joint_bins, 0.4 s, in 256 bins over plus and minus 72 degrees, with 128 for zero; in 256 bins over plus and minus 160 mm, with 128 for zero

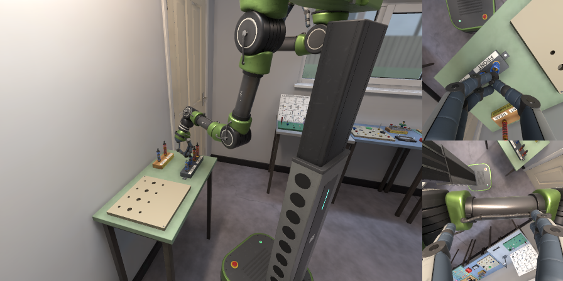R joints 3 81 130 2 110 -1, 250 -232 1642, 0 0 -100, 100 0 0, 126, tips 0 -75 146, 12 74 147, -12 74 147. L joints -1 5 91 -33 -90 -101, 506 255 972, -2 -11 -99, 19 98 -11, 0, tips 0 9 145, 12 -10 147, -12 -4 145. Torso joints 833. Base. Camera -365 775 1537, 70 -57 -43, -63 -78 2

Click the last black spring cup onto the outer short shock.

128 128 128 128 128 128 255 128 128 128 128 128 128 128 128 128 128 128 125 128 130 130 0 128 128 128 128 128 128 128 128 128 128 128 128 128
